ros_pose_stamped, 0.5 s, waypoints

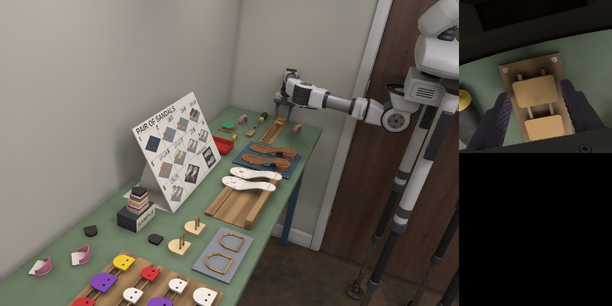R 740 -345 31, 1 2 -100, -100 0 -1, 56. Base. Camera 373 1486 761, 29 -83 -47, -92 -38 11
pose: {position: {x: 0.7398, y: -0.3453, z: 0.0309}, orientation: {x: -0.707, y: 0.707, z: 0.004, w: 0.009}}
gripper: {position: 0.0559}
base: {forward: 0.0000, left: 0.0000, turn_left: 0.000}

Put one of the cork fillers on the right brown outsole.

pose: {position: {x: 0.7398, y: -0.3453, z: 0.0269}, orientation: {x: -0.706, y: 0.708, z: 0.004, w: 0.010}}
gripper: {position: 0.0429}
base: {forward: 0.0007, left: 0.0000, turn_left: 0.000}
